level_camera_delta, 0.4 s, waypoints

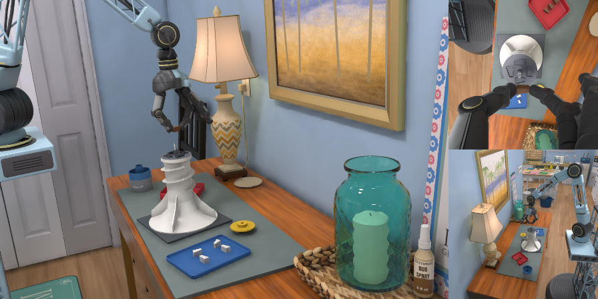R -181 307 1467, 1 100 0, 86 -1 51, 20, tips 0 -23 175, 30 104 172, 0 20 178, -30 105 171. Camera 1414, -2 26 96, 100 8 0

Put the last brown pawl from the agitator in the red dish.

R487552574500526501485t500511497i500492504m500483494r500491504
